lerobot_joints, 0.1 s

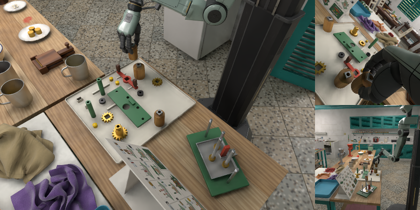R joints 50 12 94 35 -94 -68, 478 -289 163, 0 -1 -100, 91 41 0, 37, tips 19 28 148, 31 83 150, 8 85 149, -13 50 70. Torso joints 826. Base. Camera 885 490 823, -36 -50 -79, -81 58 0
{"j1.pos": 50.3, "j2.pos": 12.3, "j3.pos": 94.5, "j4.pos": 35.2, "j5.pos": -94.2, "j6.pos": -68.0, "grip.pos": 32, "thumb_x.pos": 19.4, "thumb_y.pos": 27.6, "thumb_z.pos": 148.4, "index_x.pos": 31.0, "index_y.pos": 83.4, "index_z.pos": 149.9, "middle_x.pos": 8.2, "middle_y.pos": 84.8, "middle_z.pos": 149.2, "ring_x.pos": -13.4, "ring_y.pos": 49.7, "ring_z.pos": 70.1, "t1.pos": 826.0, "forward.pos": 0.0, "left.pos": 0.0, "turn_left.pos": 0.0}

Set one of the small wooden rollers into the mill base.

{"j1.pos": 45.4, "j2.pos": 6.0, "j3.pos": 106.2, "j4.pos": 33.2, "j5.pos": -94.2, "j6.pos": -57.4, "grip.pos": 20, "thumb_x.pos": 21.1, "thumb_y.pos": 45.0, "thumb_z.pos": 144.6, "index_x.pos": 29.8, "index_y.pos": 73.5, "index_z.pos": 147.8, "middle_x.pos": 7.9, "middle_y.pos": 75.8, "middle_z.pos": 146.5, "ring_x.pos": -13.4, "ring_y.pos": 50.1, "ring_z.pos": 69.1, "t1.pos": 826.0, "forward.pos": -0.1, "left.pos": 0.0, "turn_left.pos": 0.0}
